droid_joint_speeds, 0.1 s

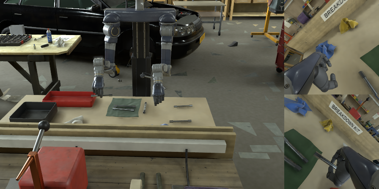R joints 52 10 -45 106 12 -76 -7, 473 -240 922, 0 0 -100, 100 7 0, 3, tips 18 33 107, 18 58 108, 6 45 63, -10 43 56, -22 42 51. L joints -10 18 -1 90 -8 -72 13, 540 129 906, -1 0 -100, -100 -3 1, 14, tips 17 -26 106, 17 -66 107, 6 -43 74, -10 -40 66, -22 -39 59. Torso joints 674. Base. Camera 2168 138 1744, -90 -5 -43, -5 100 -1

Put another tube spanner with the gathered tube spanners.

[-0.31, -0.16, -0.16, 0.03, -0.46, 0.09, 0.54, 1.00, 0.000, 0.000, 0.000, 0.000, 0.000, 0.000, 0.000, 0.000, 0.000, 0.000, 0.000, 0.000, 0.000, 0.000, 0.000, 0.32, 0.15, 0.16, -0.25, 0.24, 0.15, -0.47, 0.86, 0.000, 0.000, 0.000, 0.000, 0.000, 0.000, 0.000, 0.000, 0.000, 0.000, 0.000, 0.000, 0.000, 0.000, 0.000, 0.000, 0.000, 0.000, 0.00]
